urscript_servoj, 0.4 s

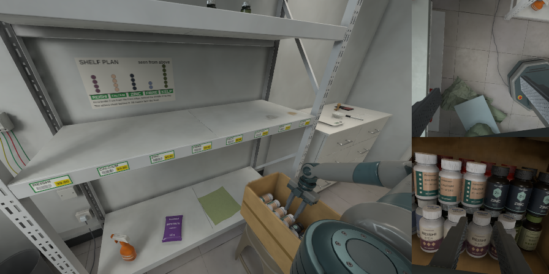R joints 88 108 -123 91 103 -56 -99, 227 -725 404, 4 17 -98, -96 27 0, 43. L joints -19 146 19 48 138 -115 -11, 503 549 1105, 0 0 -100, 0 -100 0, 128. Torso joints 603. Base. Head -40 28. Camera 122 -60 1107, 68 -57 -46, -64 -77 0
servoj([1.5282, 1.8862, -2.1491, 1.5839, 1.7964, -0.9723, -1.7330]) # right
rq_move(170) # right
servoj([-0.3331, 2.5455, 0.3338, 0.8314, 2.4049, -2.0125, -0.1968]) # left
rq_move(0) # left
set_torso([0.603])
set_base([0.000, 0.000, 0.0000])
set_head([-0.6997, 0.4803])

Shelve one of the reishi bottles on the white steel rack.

servoj([1.4623, 1.7563, -2.3470, 1.5133, 1.9983, -0.7191, -1.8431]) # right
servoj([-0.3312, 2.5445, 0.3334, 0.8359, 2.4044, -2.0103, -0.1950]) # left
